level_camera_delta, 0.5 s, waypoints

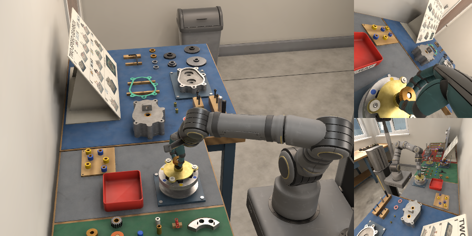R -4 869 1067, 0 100 -1, -34 1 94, 23, tips 14 22 104, 21 57 105, 6 57 105. Base. Camera 979, -1 56 83, 100 1 0

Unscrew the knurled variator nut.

R501500501501352501487t498509498i498496500m500495499 B500500500
